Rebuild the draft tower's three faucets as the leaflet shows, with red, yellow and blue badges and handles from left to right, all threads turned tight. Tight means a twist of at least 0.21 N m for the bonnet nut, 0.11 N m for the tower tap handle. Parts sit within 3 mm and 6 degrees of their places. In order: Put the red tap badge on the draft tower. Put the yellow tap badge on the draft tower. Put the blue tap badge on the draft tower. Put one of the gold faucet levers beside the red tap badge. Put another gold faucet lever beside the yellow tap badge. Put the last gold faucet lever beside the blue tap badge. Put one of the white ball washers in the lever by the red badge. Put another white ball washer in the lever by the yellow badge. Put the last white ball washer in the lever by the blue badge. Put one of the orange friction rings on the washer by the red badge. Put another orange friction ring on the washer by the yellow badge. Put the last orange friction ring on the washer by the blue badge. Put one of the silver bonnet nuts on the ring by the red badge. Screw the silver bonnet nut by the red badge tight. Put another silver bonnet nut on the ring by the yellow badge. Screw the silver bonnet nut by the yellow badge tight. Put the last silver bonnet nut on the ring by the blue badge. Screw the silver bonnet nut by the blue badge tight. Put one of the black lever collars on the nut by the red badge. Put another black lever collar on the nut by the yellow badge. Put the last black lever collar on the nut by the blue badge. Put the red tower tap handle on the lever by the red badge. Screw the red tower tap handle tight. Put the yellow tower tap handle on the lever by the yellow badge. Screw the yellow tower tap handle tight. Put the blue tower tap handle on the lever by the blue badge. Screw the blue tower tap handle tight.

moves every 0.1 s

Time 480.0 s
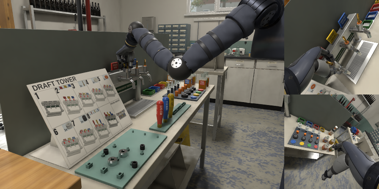C515 R659503616500600500435500576096t515488623i521606624m504606625r487607622l472604602e750479578 L482542529500600499550499413025t515473624i524434626m506433625r490459557l479460552e537530452

L501500500501553499500m500508497r499499499
L501500500501552499500l500499499
L500500501501552500500
L500500501501552500500r500498499
L501500501501547500500
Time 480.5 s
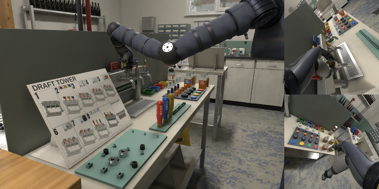C515 R659503616500600500435500576096t515488623i521606624m504606625r487607622l472604602e750479578 L482542529500600500458500409025t515474624i524434625m506434625r490457556l478458551e528517460

L501500501500538500500t501485496i499507498m500507498r500499500
L501500500500524500500t500493498i500503499m500503499r500501500
L501500500500510500500t501500500i500499500m500499500
L501500500500499501500t500501500i500497500m500497500r500501500
L501500500499490501500t500502500i500496500m500496500
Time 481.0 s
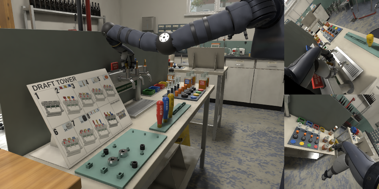C515 R659503616500600500435500576096t515488623i521606624m504606625r487607622l472604602e750479578 L482542529500600501436500423030t515477625i524432625m506432625r490458556l478458550e526508469

L500500500499474500500t500503500i500495500m500495500
L499500500500457500500t500504500i500495500m500496500r500502502l501502502
L500500498500448500500m500497500r500501506l500502505e516539463
L501500498500445500500t500501500r500501505l500501504
L501500500500444500500l500501506
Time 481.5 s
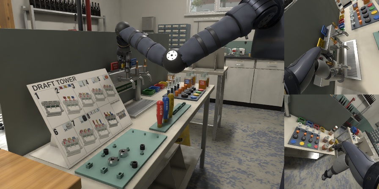C515 R659503616500600500435500576096t515488623i521606624m504606625r487607622l472604602e750479578 L482542528500600499515499401039t514480625i524427625m506427625r490460561l478460555e532524454

L500499501501445500500r500500502
L500500501501445501500r500500502
L501500501500445500500t501497500i500503500m500502500r500500504l501500502e513516514
L501500501500445500500t501494500i500505500m500504500
L501500501499445500500i500505500m500504500
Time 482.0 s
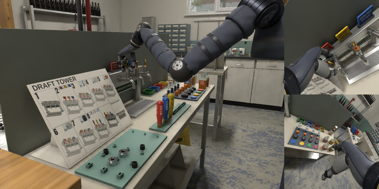C515 R659503616500600500435500576096t515488623i521606624m504606625r487607622l472604602e750479578 L482542528500600501592500460031t515476625i524430625m506430625r490460566l479461560e539533456

L500500501499449500500t500495500i500505500m500504500
L500500501499456500500t500496500i500501500m500504500
L501500500499471500500t499500500i500499500m500504500
L501500500t500497499i499502500m501500500
L500501500499507499500t501491498i499506499m500503499r500500499l500500498
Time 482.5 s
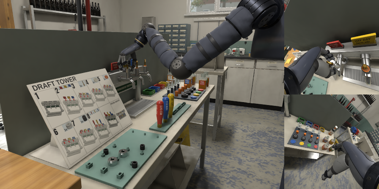C515 R659503616500600500435500576096t515488623i521606624m504606625r487607622l472604602e750479578 L482542529499600500599501512027t514474624i524432626m506432625r490460566l479461560e542533470

L500501500499523499500t502489497m500504498r500500497
L500500499499538499500t502489497i499506498m500505498l501500497
L500500499500548500500t501487497i499507498m500505498r500500497
L500500500501552500500t500486497i499508498m500506498r500500497l501499497
L500500500501553499500t500485496i499509498m500507498r500500497
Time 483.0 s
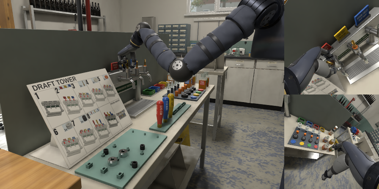C515 R659503616500600500435500576096t515488623i521606624m504606625r487607622l472604602e750479578 L482542529500600499585500447024t516472624i524433625m506433625r490460562l479461556e539533456

L500500500500553499500t500484496r500500497l500500498
L500500501500553500500r500499497l500500498
L500500501501553500500l500500498
L500500501501552499500
L500500501501552499500t501483495r499499498l500499498
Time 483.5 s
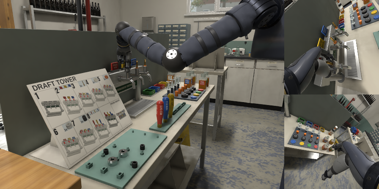C515 R659503616500600500435500576096t515488623i521606624m504606625r487607622l472604602e750479578 L482542529500600499495499400024t515472624i524433625m506433625r490459558l479460553e531523453

L501500501501552499500
L501500501501547500500
L501500501500538500500t500486496i499507498m500506498r500499499l500499500
L501500501500524500500t500494498i500503499m500502499
Lt500501500i500499500m500499500r500500501l500501500
